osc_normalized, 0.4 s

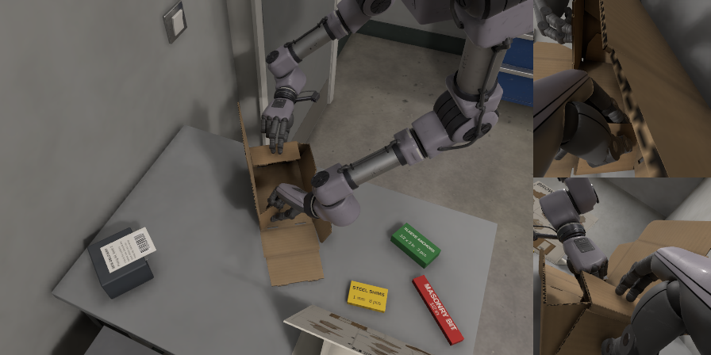R 256 -122 79, 27 63 -73, 38 62 68, 55, tips 12 11 124, 24 80 125, 5 81 125, -11 40 64, -27 38 58. L 315 52 24, 67 -1 -74, -12 99 -12, 0, tips 11 -39 124, 21 -53 126, 5 -49 124, -12 -44 55, -28 -41 51. Base. Camera 424 706 1012, -9 -62 -78, -98 21 -5

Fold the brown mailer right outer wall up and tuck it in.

[-0.030, -0.042, -0.006, 0.152, 0.076, -0.377, -0.09, -0.003, -0.017, -0.001, -0.002, 0.006, 0.000, 0.000, 0.006, 0.000, 0.000, 0.000, 0.020, 0.000, 0.000, 0.012, 0.000, 0.000, 0.000, 0.000, 0.000, 0.000, 0.99, 0.000, 0.000, 0.000, 0.000, 0.000, 0.000, 0.000, 0.000, 0.000, 0.000, 0.000, 0.000, 0.000, 0.000, 0.000, 0.000, 0.000, 0.000]
